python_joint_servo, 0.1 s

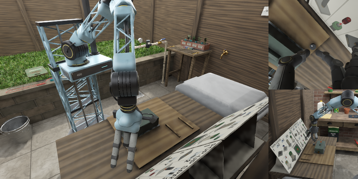R joints -20 52 -45 94 47 54 17, 772 -112 945, 2 4 -100, 50 -87 -2, 17, tips 0 -23 175, 30 122 159, 0 18 177, -30 123 158. Torso joints 546. Camera 1068 -360 1434, -63 57 -52, 69 73 -3
arm.servo_j([-0.353, 0.900, -0.788, 1.645, 0.815, 0.941, 0.296])
arm.gripper.move(0.017)
arm.move_thumb(0.000, -0.023, 0.175)
arm.move_index(0.030, 0.122, 0.159)
arm.move_middle(0.000, 0.018, 0.177)
arm.move_ring(-0.030, 0.123, 0.158)
torso.move(0.546)

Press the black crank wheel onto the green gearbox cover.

arm.servo_j([-0.345, 0.911, -0.775, 1.650, 0.828, 0.916, 0.287])
arm.gripper.move(0.018)
arm.move_thumb(0.000, -0.023, 0.176)
arm.move_index(0.030, 0.124, 0.157)
arm.move_middle(0.000, 0.020, 0.178)
arm.move_ring(-0.030, 0.125, 0.156)
